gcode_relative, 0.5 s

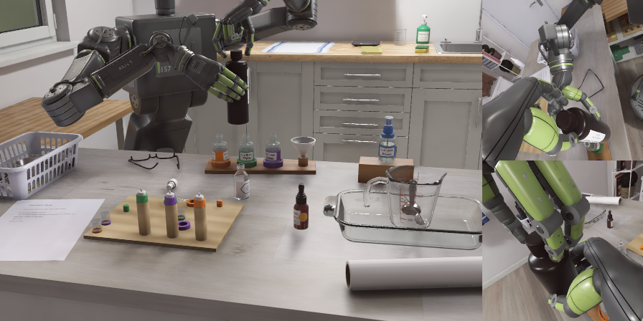R 456 0 215, 7 80 -60, 100 -9 1, 48, tips 14 16 124, 21 79 125, 3 80 125, -13 77 122, -28 76 109. L 456 -1 305, 0 1 -100, 35 94 1, 46, tips 15 -17 125, 23 -77 126, 6 -77 125, -10 -40 66, -22 -39 59. Base. Camera 1732 -747 512, -81 48 -32, 52 86 -3

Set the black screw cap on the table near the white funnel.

T1 G91 G1 X0.0 Y0.0 Z0.0 A0.0 B0.0 C0.0 S33.7
T2 G91 G1 X0.4 Y-1.2 Z-1.7 A-0.3 B-0.3 C0.8 S27.5
T2 M100 (thumb) 0.1 -8.8 0.5
T2 M100 (index) -0.2 10.8 -0.1
T2 M100 (middle) 0.0 9.2 0.0
